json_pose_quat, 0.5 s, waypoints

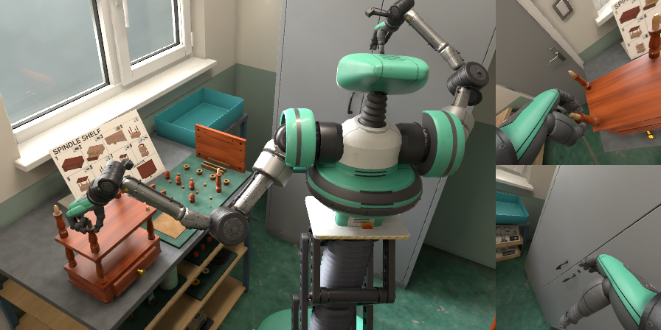R 556 -169 571, 0 0 -100, 100 0 0, 96, tips 15 -12 123, 21 106 124, 4 106 125, -13 107 122, -28 104 102. L -148 762 309, -6 -3 -100, -29 -96 4, 15, tips 17 -36 122, 23 -68 124, 4 -64 123, -10 -40 66, -22 -39 60. Base. Camera -998 390 1112, 82 -4 -57, -3 -100 3
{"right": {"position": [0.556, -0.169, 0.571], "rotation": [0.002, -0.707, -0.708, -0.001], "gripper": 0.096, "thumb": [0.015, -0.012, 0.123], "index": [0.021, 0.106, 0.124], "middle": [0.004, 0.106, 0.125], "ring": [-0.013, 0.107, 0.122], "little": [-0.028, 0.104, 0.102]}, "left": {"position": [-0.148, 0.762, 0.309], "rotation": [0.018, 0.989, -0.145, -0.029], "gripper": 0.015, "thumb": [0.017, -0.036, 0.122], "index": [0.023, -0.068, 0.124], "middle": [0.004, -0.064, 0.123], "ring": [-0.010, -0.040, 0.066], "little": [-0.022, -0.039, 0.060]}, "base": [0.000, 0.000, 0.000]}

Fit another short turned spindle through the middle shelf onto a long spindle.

{"right": {"position": [0.556, -0.168, 0.570]}, "left": {"position": [-0.147, 0.761, 0.299], "gripper": 0.001, "thumb": [0.017, -0.042, 0.120], "index": [0.023, -0.064, 0.123], "middle": [0.004, -0.061, 0.122], "little": [-0.021, -0.039, 0.060]}}
